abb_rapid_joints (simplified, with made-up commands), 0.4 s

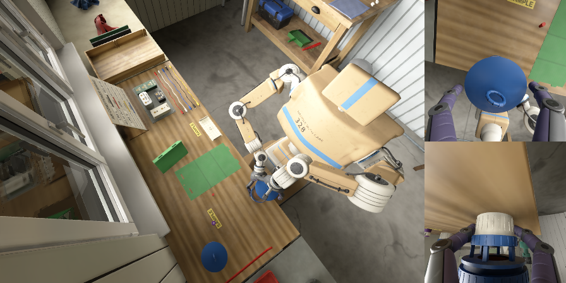R joints 70 11 -112 95 -8 -35 -4, 399 81 23, 42 64 -64, -84 54 0, 60, tips 0 -40 146, 0 37 147. L joints 129 0 -119 88 -62 38 -75, 403 86 234, 0 0 -100, 31 -95 0, 122, tips 0 70 146, 0 -69 147. Torso joints 463. Base. Camera 720 77 1168, -23 -33 -92, -84 55 1
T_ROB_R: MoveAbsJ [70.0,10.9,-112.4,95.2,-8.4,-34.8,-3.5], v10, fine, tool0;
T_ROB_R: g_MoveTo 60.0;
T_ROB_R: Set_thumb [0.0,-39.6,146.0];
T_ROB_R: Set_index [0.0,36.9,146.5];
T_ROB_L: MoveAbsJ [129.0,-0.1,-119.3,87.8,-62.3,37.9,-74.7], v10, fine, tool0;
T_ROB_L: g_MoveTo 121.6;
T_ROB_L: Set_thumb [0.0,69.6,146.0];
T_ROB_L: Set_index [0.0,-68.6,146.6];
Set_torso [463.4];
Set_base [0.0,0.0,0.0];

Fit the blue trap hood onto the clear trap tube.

T_ROB_R: MoveAbsJ [69.8,10.9,-112.5,95.1,-8.2,-34.8,-3.7], v10, fine, tool0;
T_ROB_R: g_MoveTo 45.2;
T_ROB_R: Set_thumb [0.0,-22.2,143.0];
T_ROB_R: Set_index [0.0,10.0,140.3];
T_ROB_L: MoveAbsJ [125.0,1.2,-113.3,85.8,-70.3,34.5,-29.9], v60, fine, tool0;
T_ROB_L: Set_thumb [0.0,69.5,146.0];
T_ROB_L: Set_index [0.0,-68.7,146.5];
Set_torso [464.4];
Set_base [-0.1,0.1,0.0];
